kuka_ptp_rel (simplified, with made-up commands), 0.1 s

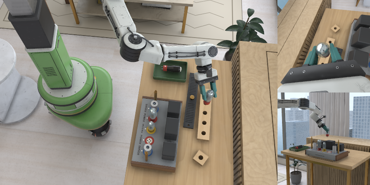R joints 79 91 -104 90 -135 77 96, 780 -446 219, 19 -68 -71, -96 -27 0, 41. Torso joints 461. Base. Camera 469 -1087 1427, -1 49 -87, 100 -3 -3

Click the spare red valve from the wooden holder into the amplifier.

PTP_REL {A1 3.57, A2 1.27, A3 0.40, A4 0.56, A5 1.51, A6 -4.73, A7 -5.43}
GRIP(31.2)
